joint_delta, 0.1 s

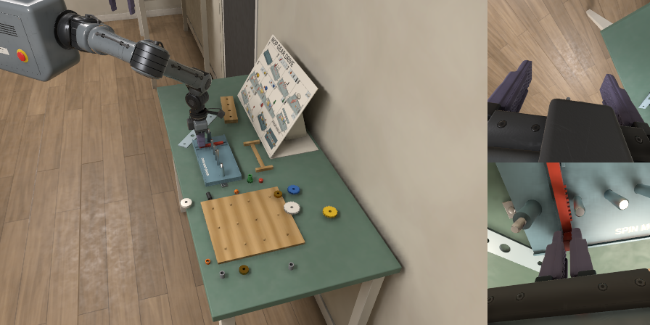R joints 72 111 -111 113 -53 -8 -44, 171 -578 50, 0 0 -100, -75 -66 0, 11. L joints 124 4 -114 76 -78 38 159, 529 20 372, 0 0 -100, 0 -100 0, 94. Torso joints 609. Base. Camera -939 -1300 1067, 68 33 -65, 43 -90 0

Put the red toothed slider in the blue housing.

R499497497498506500498489 L500500500500500500500500 B500500500
